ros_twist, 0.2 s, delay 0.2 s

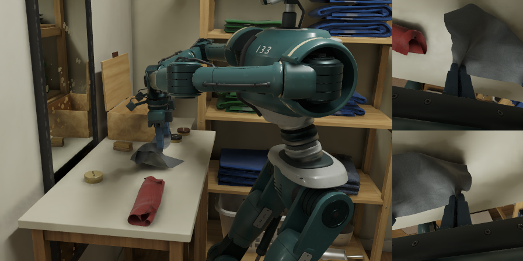R 311 -321 104, -16 5 -99, -37 -93 2, 3. L 354 -185 106, -6 1 -100, -31 -95 0, 3. Base. Camera 527 1046 542, -22 -93 -30, -97 22 2

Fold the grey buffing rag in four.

right_twist: {linear: {x: -0.005, y: 0.013, z: -0.005}, angular: {x: -0.04, y: 0.02, z: -0.22}}
right_gripper: {position: 0.003}
left_twist: {linear: {x: 0.029, y: -0.008, z: -0.005}, angular: {x: -0.02, y: -0.04, z: -0.18}}
left_gripper: {position: 0.000}
cmd_vel: {linear: {x: 0.000, y: 0.000}, angular: {z: 0.00}}
